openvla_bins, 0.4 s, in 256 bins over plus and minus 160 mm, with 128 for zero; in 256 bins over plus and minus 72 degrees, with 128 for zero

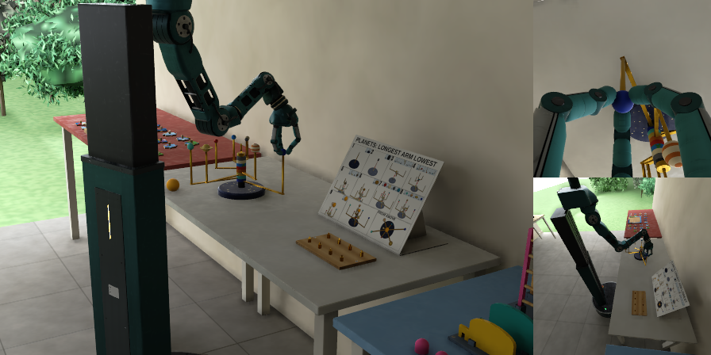R 58 -93 2345, 0 96 28, -98 -5 18, 16, tips 0 -16 151, 14 8 150, -14 8 151. Base. Camera 769, 0 -96 -28

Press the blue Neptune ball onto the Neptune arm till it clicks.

128 128 129 128 128 128 23 128 112 136 145 140 140 111 140 140 128 128 128
